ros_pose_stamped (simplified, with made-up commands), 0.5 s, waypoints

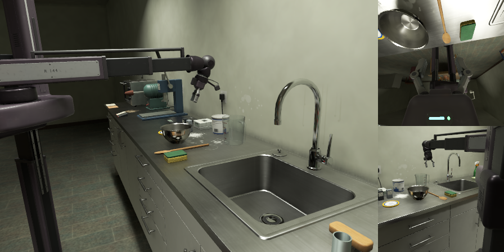R 566 535 1159, -33 -23 -92, 57 -82 0, 56. Camera 1045 -699 1345, -37 90 -23, 93 37 -5
pose: {position: {x: 0.5662, y: 0.5347, z: 1.1588}, orientation: {x: 0.935, y: 0.289, z: -0.195, w: 0.062}}
gripper: {position: 0.0558}

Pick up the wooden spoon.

pose: {position: {x: 0.5667, y: 0.5365, z: 1.0402}, orientation: {x: 0.928, y: 0.310, z: -0.194, w: 0.067}}
